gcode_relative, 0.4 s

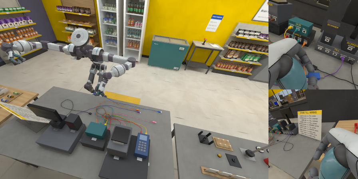R 563 -558 307, -21 73 -65, 96 27 0, 10, tips 24 36 133, 26 80 135, 9 54 92. L 704 400 158, 36 -61 -71, -85 -53 2, 3, tips 24 -40 133, 27 -72 136, 9 -56 78. Base. Camera 1447 923 1013, -74 -8 -67, -19 98 9

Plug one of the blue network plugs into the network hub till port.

T1 G91 G1 X0.0 Y0.0 Z0.0 A0.0 B0.0 C0.0 S10.3
T2 G91 G1 X61.0 Y42.3 Z-4.2 A1.5 B0.9 C16.4 S0.0
